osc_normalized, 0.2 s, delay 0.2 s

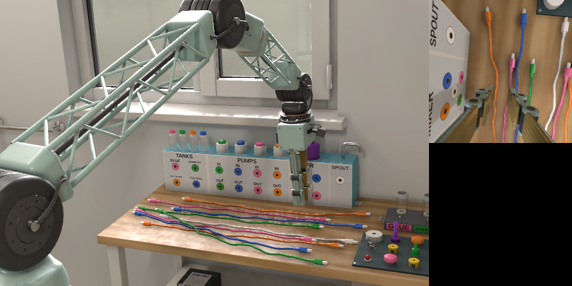R 1039 -199 71, 1 -5 -100, -100 4 -1, 31. Camera -576 -621 761, 88 38 -29, 38 -92 -6

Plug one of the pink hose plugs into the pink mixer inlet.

[-0.038, -0.052, 0.020, -0.053, 0.001, 0.020, 0.32]
